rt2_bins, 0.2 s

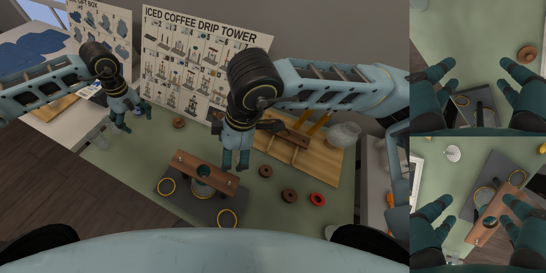R 308 -64 962, -1 1 -100, -100 -2 1, 70, tips 19 -43 131, 19 43 131, -19 43 131, -19 -44 131. L 464 240 892, 0 0 -100, 71 -71 0, 62, tips 19 39 131, 19 -39 131, -19 -39 131, -19 39 131. Base. Head 0 58. Camera 123 1 1335, 53 0 -85, 0 -100 0

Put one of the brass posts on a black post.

0 148 86 127 128 127 186 95 128 128 128 128 128 128 128 128 128 128 128 128 128 128 128 128 128 128 113 128 128 128 128 128 128 128 128 128 128 128 128 128 128 128 128 128
